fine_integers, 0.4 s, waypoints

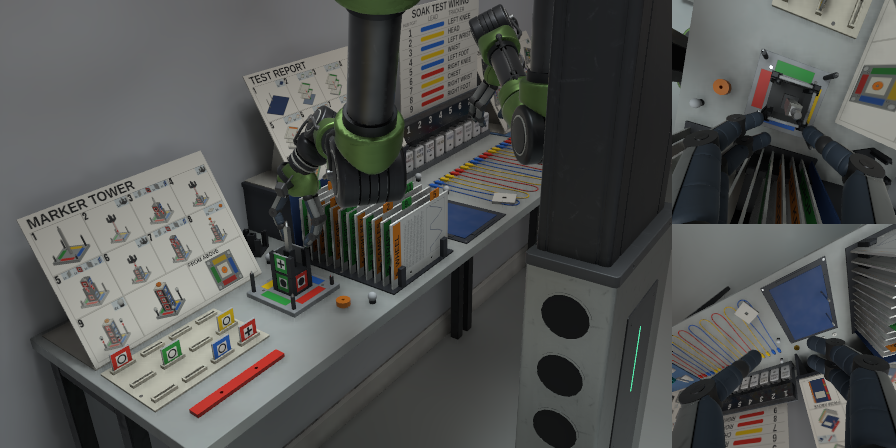R 329 -517 263, 29 -11 -95, 34 94 0, 50, tips 0 -34 145, 12 33 146, -12 33 146. L 505 -31 112, -3 16 -99, 98 22 1, 38, tips 0 29 145, 12 -30 147, -12 -21 145. Base. Camera -380 841 715, 60 -68 -43, -77 -64 -6
32929,-51741,26295,4861,27846,-810,4957,0,-3362,14531,1152,3304,14636,-1152,3305,14640,50508,-3124,11211,-18824,-23488,-1640,3792,0,2934,14514,1152,-3032,14705,-1151,-2103,14483,0,0,0

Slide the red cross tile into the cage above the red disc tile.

32926,-51736,26298,4860,27845,-816,4935,0,-3351,14536,1151,3307,14628,-1151,3288,14636,50560,-3097,12675,-18824,-23489,-1640,4154,0,3036,14541,1152,-2851,14679,-1151,-2894,14648,5,6,0
